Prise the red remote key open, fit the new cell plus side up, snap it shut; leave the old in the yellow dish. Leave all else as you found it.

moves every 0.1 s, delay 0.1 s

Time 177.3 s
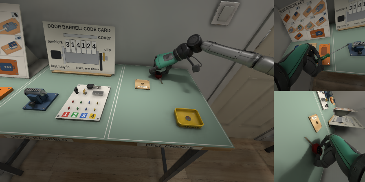C542 R535582375491591540402499480020t517523607i517570608m506545563r490543556l478542551e601531291 L372554296527596511539500408002t518467607i519443608m507456568r490459561l480462555e379533187 E486527

Rm500499501
R500500500500500499500t500503499m500499502r500499501l500499501
Re498496502
hold
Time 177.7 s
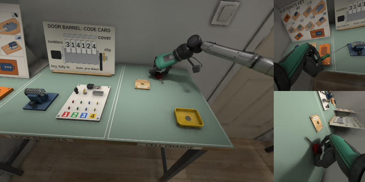C542 R535582375492591540402500480020t517523607i517570608m506544564r490542557l478541552e601530291 L372554296527596511539500408002t518467607i519443608m507456568r490459561l480462555e379533187 E486527

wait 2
Rt500502499i500497499
Rt500501500i500499500
Rt500499500i500501500
Rt500498500i500502500
Rt500497500i500503500
Rt500496500i500503500
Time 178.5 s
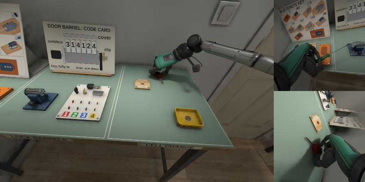C542 R535582375492591540402500480022t517521607i517572608m506544565r490542557l478541552e601530291 L372554296527596511539500408002t518467607i519443608m507456568r490459561l480462555e379533187 E486527

Rt499494501i499506500m500499503r500500502l500499502
Rt499496500m500500506l501498503
Ri499504499m500499507r500498506l501499505
Rm500500506l501499504
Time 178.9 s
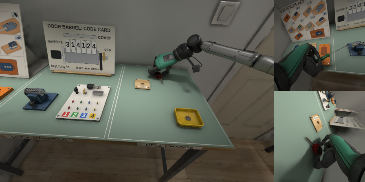C542 R535582375492591540402500480030t516516607i516577608m506544570r490542560l478539555e601530291 L372554296527596511539500408002t518467607i519443608m507456568r490459561l480462555e379533187 E486527

Rm500500504r500500504l500500504
Rr500500502l500500502
R500496500r500500502l500500502
R500488500m500500501
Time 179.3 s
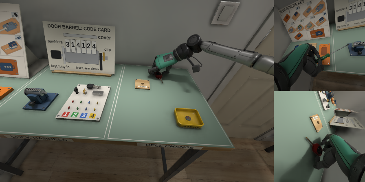C542 R535582375492591540402500480030t516516607i516578607m506544574r490541564l478539559e601530291 L372554296527596511539500408002t518467607i519443608m507456568r490459561l480462555e379533187 E486527

R501478498r500500502
R502470494r500500501
R502467489
R504468483e510487491
